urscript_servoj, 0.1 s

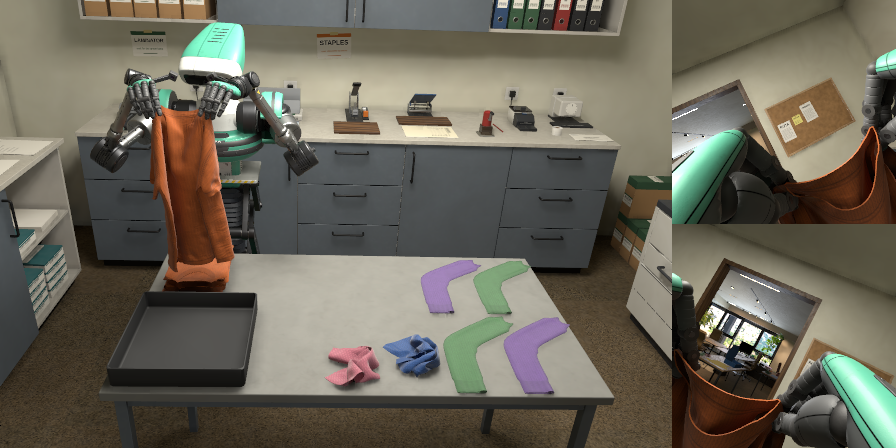R joints 75 23 -26 104 33 -71 33, 589 -74 584, 66 37 -65, 66 12 74, 0, tips 13 43 125, 21 53 126, 2 49 126, -12 46 122, -28 49 109. L joints 75 21 -29 105 30 -72 36, 582 52 582, 67 -37 -65, -66 11 -74, 0, tips 14 -41 125, 21 -53 126, 2 -49 126, -13 -47 121, -28 -49 109. Torso joints 317. Base. Camera 2142 345 1012, -90 5 -44, 4 100 3
servoj([1.3016, 0.4066, -0.4575, 1.8196, 0.5844, -1.2384, 0.5718]) # right
rq_move(255) # right
set_thumb([0.013, 0.043, 0.125]) # right
set_index([0.021, 0.053, 0.126]) # right
set_middle([0.002, 0.049, 0.126]) # right
set_ring([-0.012, 0.046, 0.122]) # right
set_little([-0.028, 0.049, 0.109]) # right
servoj([1.3139, 0.3744, -0.4981, 1.8361, 0.5310, -1.2570, 0.6250]) # left
rq_move(255) # left
set_thumb([0.014, -0.041, 0.125]) # left
set_index([0.021, -0.053, 0.126]) # left
set_middle([0.002, -0.049, 0.126]) # left
set_ring([-0.013, -0.047, 0.121]) # left
set_little([-0.028, -0.049, 0.109]) # left
set_torso([0.317])
set_base([0.000, 0.000, 0.0000])

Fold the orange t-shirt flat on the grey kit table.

servoj([1.3036, 0.4049, -0.4571, 1.8183, 0.5823, -1.2376, 0.5724]) # right
set_thumb([0.019, 0.077, 0.109]) # right
set_index([0.019, 0.031, 0.117]) # right
set_middle([0.005, 0.039, 0.120]) # right
set_ring([-0.012, 0.047, 0.122]) # right
servoj([1.3131, 0.3741, -0.4969, 1.8368, 0.5282, -1.2522, 0.6259]) # left
set_thumb([0.019, -0.075, 0.108]) # left
set_index([0.019, -0.031, 0.117]) # left
set_middle([0.005, -0.040, 0.121]) # left
set_ring([-0.013, -0.048, 0.122]) # left
set_base([0.000, 0.000, -0.0001])
